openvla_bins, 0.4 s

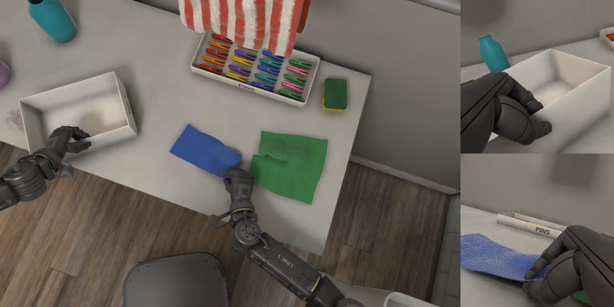R -8 50 965, -39 -36 85, 34 -91 -23, 0, tips 11 22 104, 16 31 101, 5 38 53, -9 36 47, -18 35 43. L -383 -37 920, 39 0 92, 16 99 -7, 2, tips 14 -29 104, 17 -44 106, 3 -42 104, -10 -39 102, -24 -71 92. Camera 970, 1 -24 -97

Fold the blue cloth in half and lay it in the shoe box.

128 128 128 128 128 128 0 128 128 128 128 128 128 128 128 128 128 128 128 128 128 128 128 128 128 128 128 128 103 127 141 128 128 114 128 128 114 129 128 111 128 128 119 125
